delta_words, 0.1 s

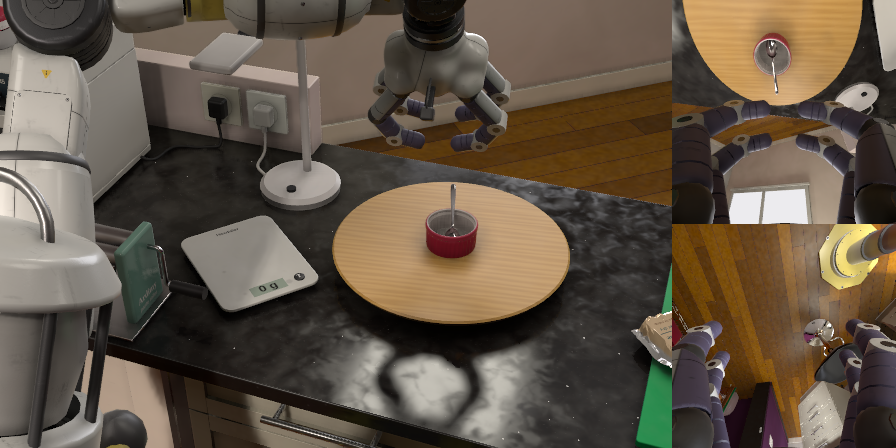R 88 707 -160, 0 100 0, -16 0 99, 202, tips 29 -117 235, 29 116 235, -29 116 235, -29 -116 235. L 143 785 1357, 10 91 39, -98 1 22, 39, tips 29 32 211, 29 -33 210, -29 -32 211, -29 33 211. Camera 1011, -2 58 82, 100 3 0

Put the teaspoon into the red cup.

R up 1 away 1 tipaway 0 L left 9 up 7 near 8 tipnear 1 tipleft 1 open 1t500500500i500500500m500500500r500500500
